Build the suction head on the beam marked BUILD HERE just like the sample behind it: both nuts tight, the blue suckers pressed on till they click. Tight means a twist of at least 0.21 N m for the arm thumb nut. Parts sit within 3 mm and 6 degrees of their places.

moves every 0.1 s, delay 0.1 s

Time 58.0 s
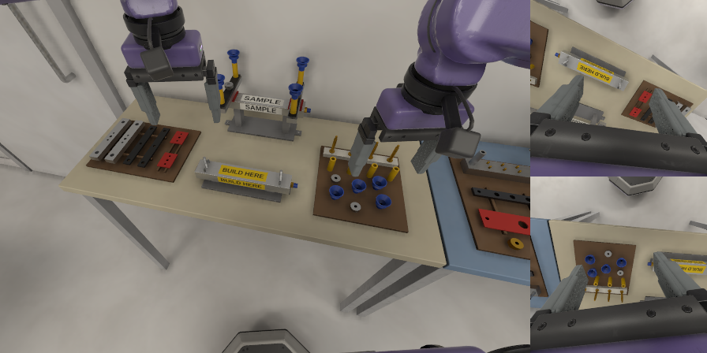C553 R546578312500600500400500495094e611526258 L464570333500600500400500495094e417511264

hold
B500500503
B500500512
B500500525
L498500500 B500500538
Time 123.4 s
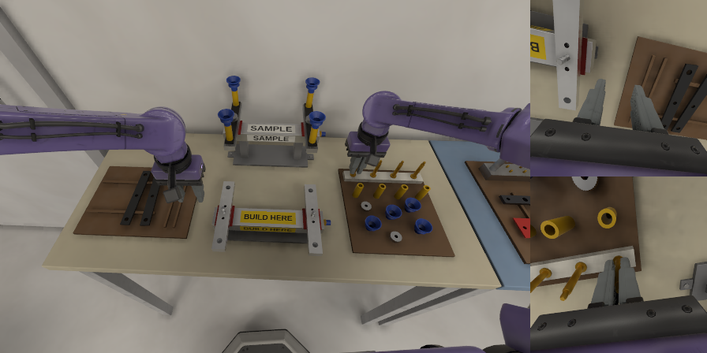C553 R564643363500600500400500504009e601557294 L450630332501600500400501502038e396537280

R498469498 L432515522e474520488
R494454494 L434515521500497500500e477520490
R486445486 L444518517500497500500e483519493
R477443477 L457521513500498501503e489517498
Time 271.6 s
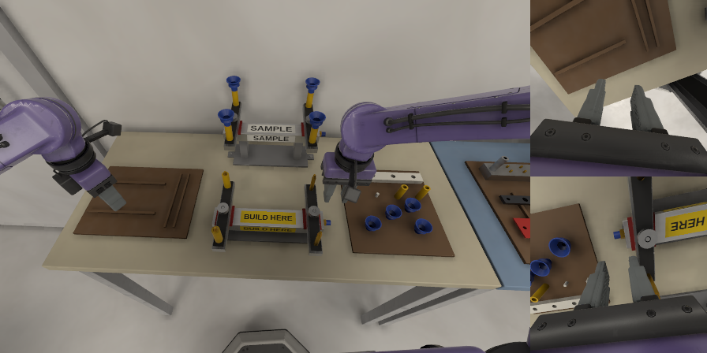C553 R542626329499600500400499504030e595528281 L414619322500600500580500440038e366570253

R571514523e535523486
R571514523e532524487
R571514523e528524488
R571515523e525525489
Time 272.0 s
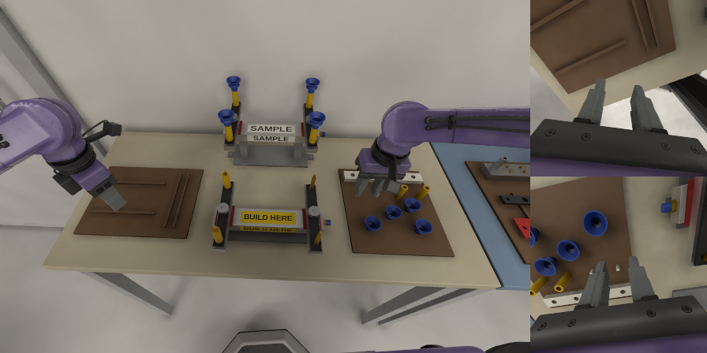C553 R563630336499600500400499504030e607535277 L414619322500600500580500440038e366570253

R570514523e521524491
R567513522500500499500e517522493
R557511518e513518496
R543509513e509513497
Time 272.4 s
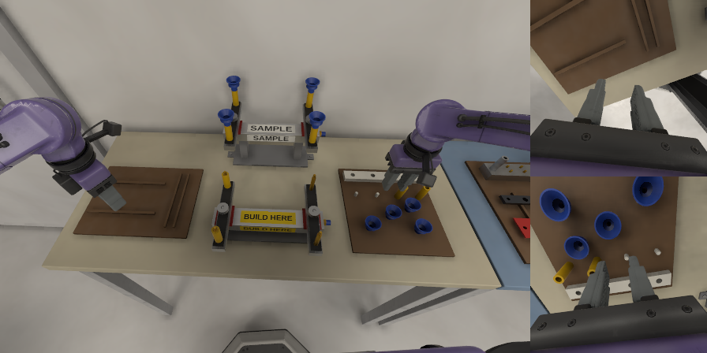C553 R584634343499600500400499504030e614542273 L414618322500600500580500440038e366570253

R528505509
R515503505
hold
hold
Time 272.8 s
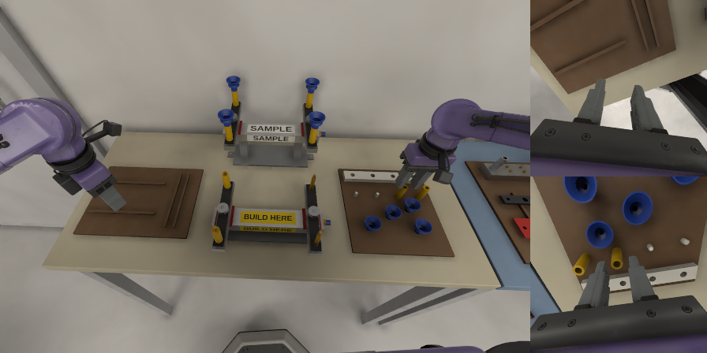C553 R593636345499600500400499504030e616546273 L414619322500600500580500440038e366570253

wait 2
R500504500
R500510500
R500520500
R501527500
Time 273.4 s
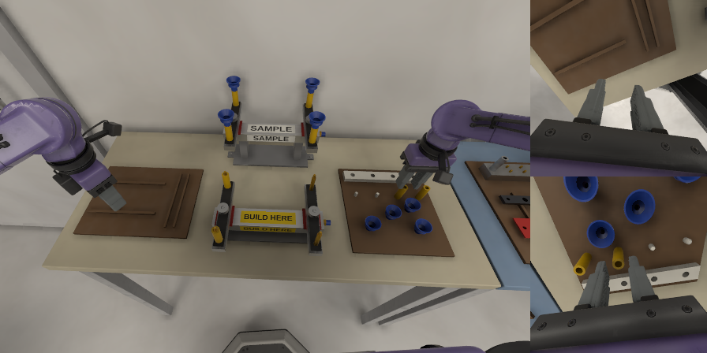C553 R593637345500600500400500504030e616546273 L414619322500600500580500440038e366570253

R501528500
R500523500
R500514500
R500507500
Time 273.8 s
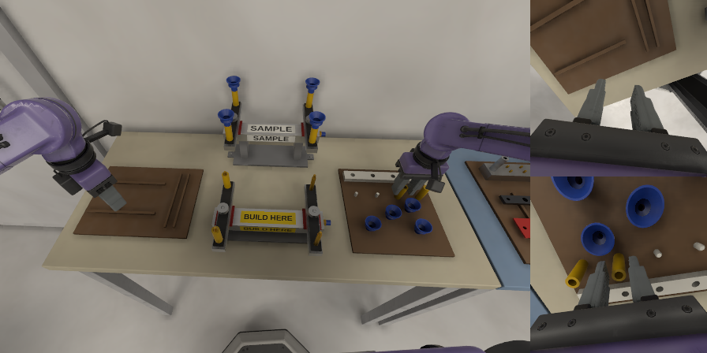C553 R594645345500600500400500504030e615548276 L414619322500600500580500440038e366570253

hold
hold
hold
R500500500500500500470
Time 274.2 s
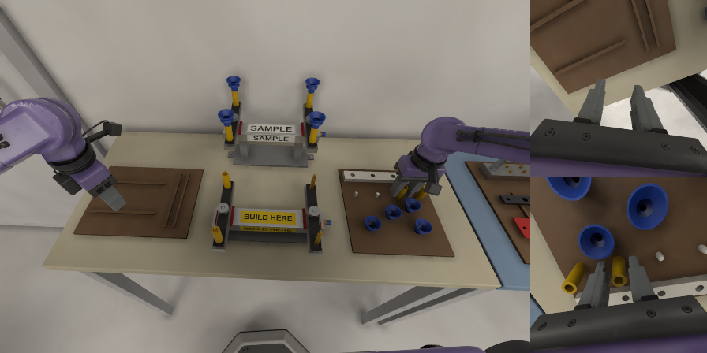C553 R594647346500600500400500504030e615549277 L414619322500600500580500440038e366570253

hold
hold
hold
R500497500
R500491500e503499495
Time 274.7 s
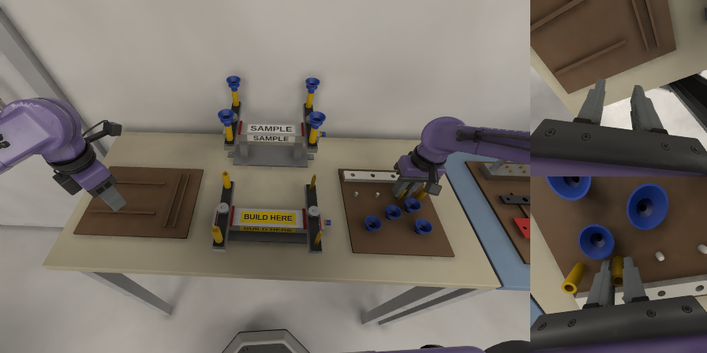C553 R594647346500600500400500504017e615549277 L414619322500600500580500440038e366570253

R500479500e504495491
R499465499e504490487
R492457499e500485489
R480458499e495481493
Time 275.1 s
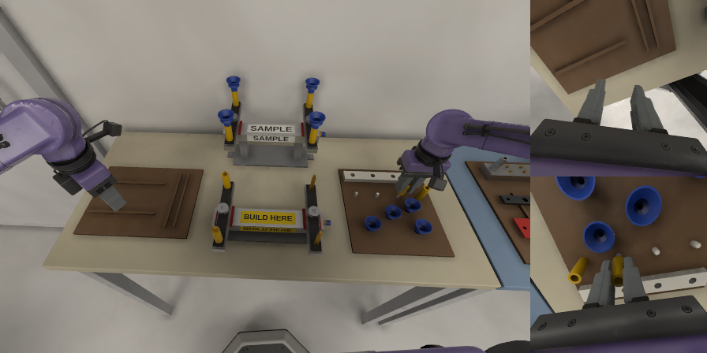C553 R593640345500600500400500504017e616548275 L414619322500600500580500440038e366570253

R464463499e488479501
R449469499e481477508
R438473498e475475513
R432475497e471475516
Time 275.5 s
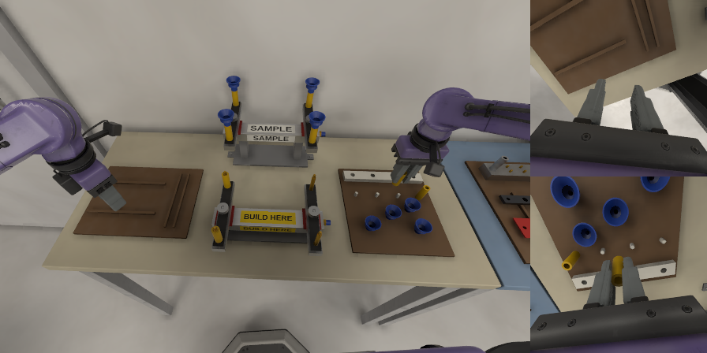C553 R583629345500600500400500504016e613542274 L413618322500600500580500440038e366570253

R430476497500500500500e468475517
R430477497e465477518
R430477497e463478517
R430477497e461480517
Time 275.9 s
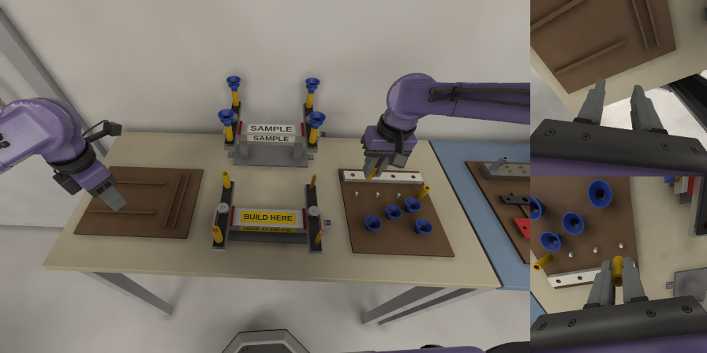C553 R562622345501600500400501504016e604534279 L414619322500600500580500440038e366570253

R430477497e460482516
R431477497e459484515
R438479498
R448482498
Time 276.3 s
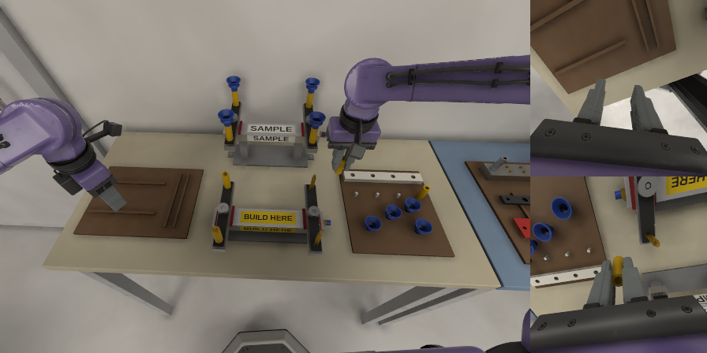C553 R541615344501600500400501504016e592528284 L414619322500600500580500440038e366570253

R463490498
R478498499
R490504499
R496504500
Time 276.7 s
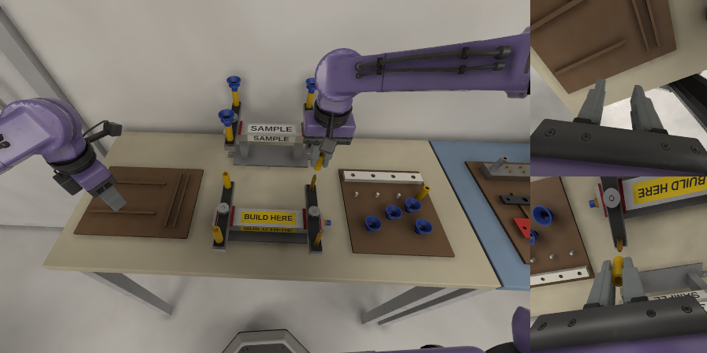C553 R529612343500600500400500504016e583525287 L414619322500600500580500440038e367570253

hold
hold
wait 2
R500501498
R501502497
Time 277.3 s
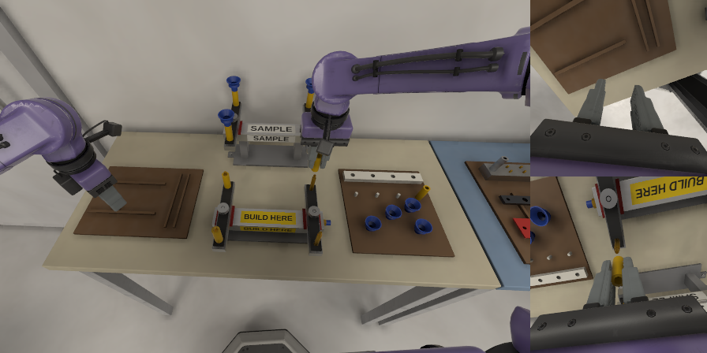C553 R528613344500600500400500504016e582525287 L414619322500600500580500440038e367570253

R500503495
R500503494
R500504493
R500504494
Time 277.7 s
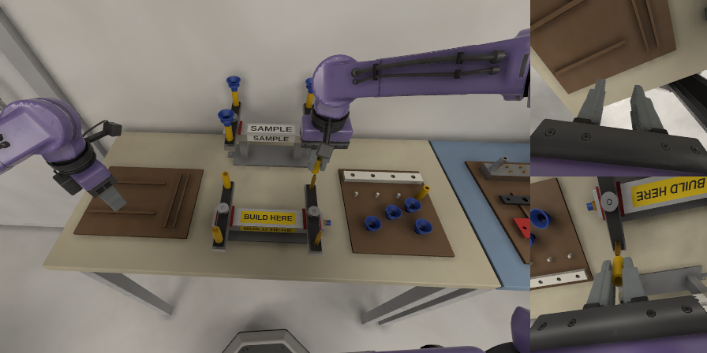C553 R528613342500600500400500504016e582525287 L414619322500600500580500440038e366570253

R500505496
R500506497
R501507499
R501508499
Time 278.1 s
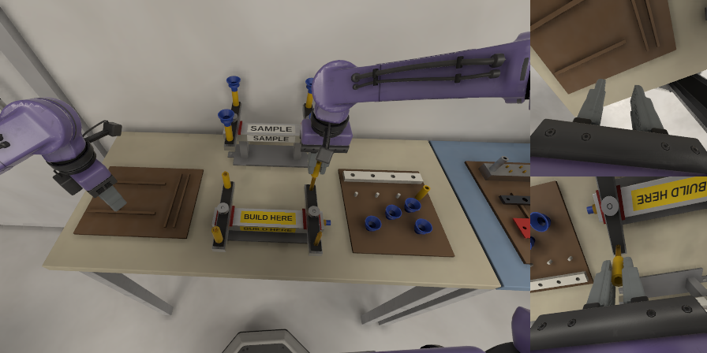C553 R528615341500600500400500504016e582525287 L414619322500600500580500440038e366570253

R500508500
R500508500
R500508500e501505504
R500508500
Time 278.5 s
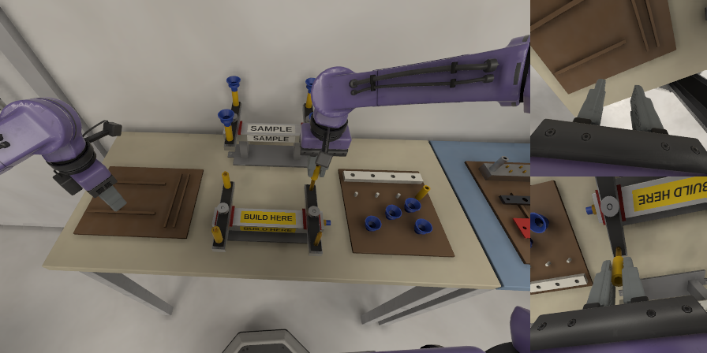C553 R528617341500600500400500504016e582526287 L414619322500600500580500440038e366570253

R500508500
R500508500
R500507500
R500507500
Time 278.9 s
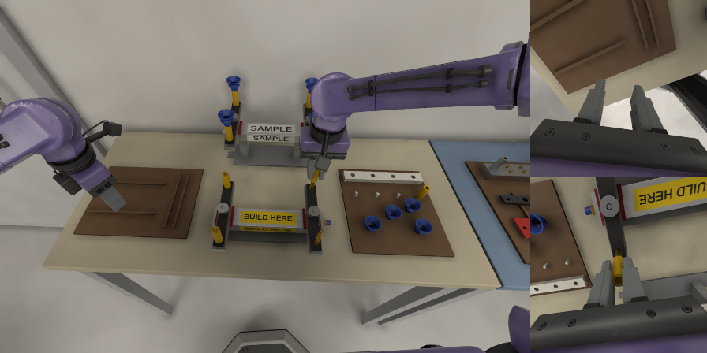C553 R528620341500600500400500504016e582527288 L414619322500600500580500440038e366570253

R500507500
R500508500
R500508500
R500508499
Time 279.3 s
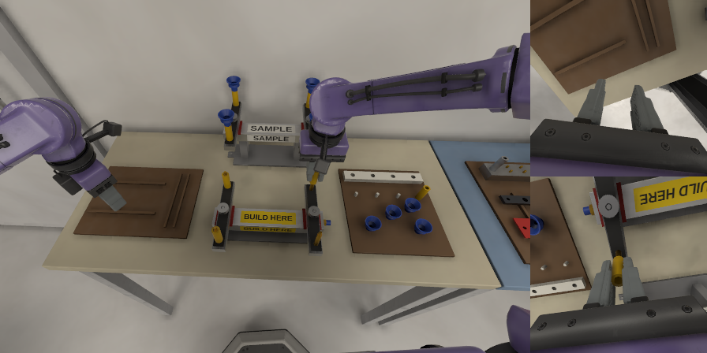C553 R528622341500600500400500504016e582528289 L414619322500600500580500440038e366570253

R500508499
R500508499
R500508500
R500508500
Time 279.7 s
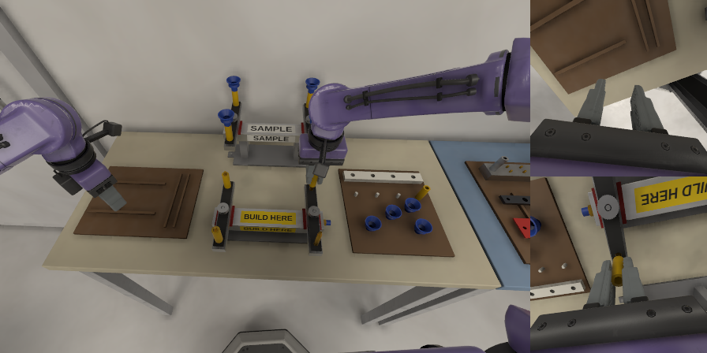C553 R528625341500600500400500504016e581528290 L414619322500600500580500440038e366570253

R500508500
R500508500
R501508500
R501508500
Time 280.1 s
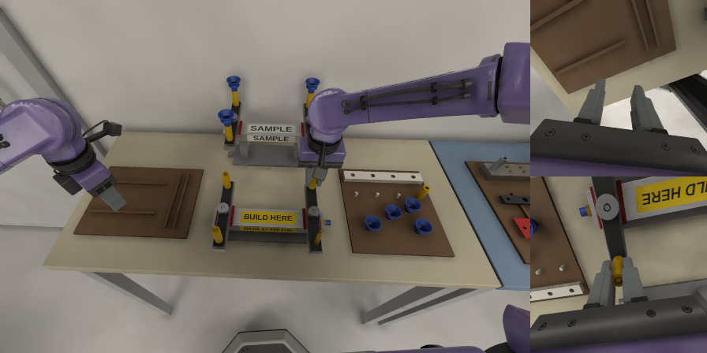C553 R528627341500600500400500504016e581529291 L414619322500600500580500440038e366570253

R500508500
R500507500
R500505500
hold
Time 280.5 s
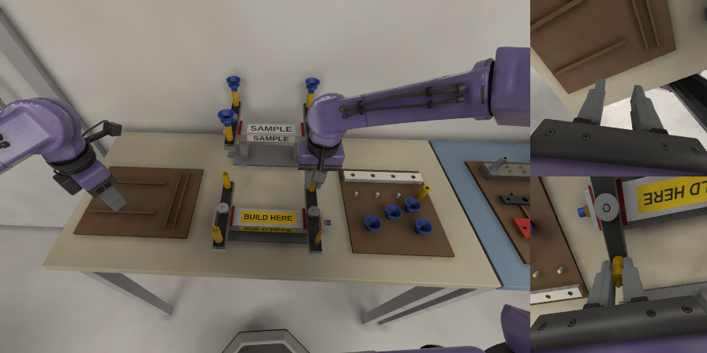C553 R528630341500600500400500504016e580530292 L414619322500600500580500440038e366570253

hold
hold
R500501500500500500515
R500501500500500500514
hold
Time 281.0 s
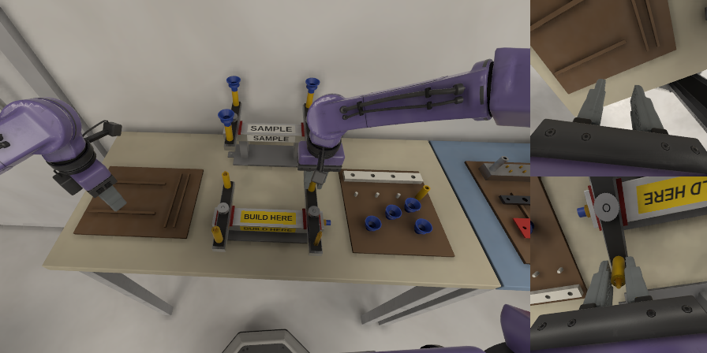C553 R528630341500600500400500504031e580530292 L414619322500600500580500440038e366570253

hold
R500496499
R500491500e504499497
R500479500e506495493
